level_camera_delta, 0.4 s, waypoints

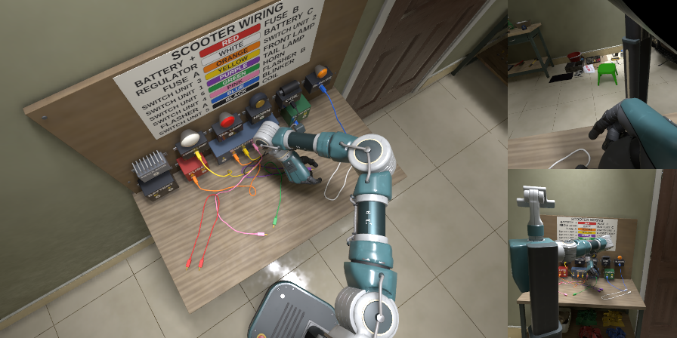R 207 964 336, 71 69 14, 18 1 -98, 22, tips 16 21 124, 15 72 126, 6 43 74, -10 40 66, -21 39 60. Base. Camera 1127, 0 94 34, 100 0 0

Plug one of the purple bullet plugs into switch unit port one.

R474609540498473502501t499499500i500500500m500500500r500500500l500500500
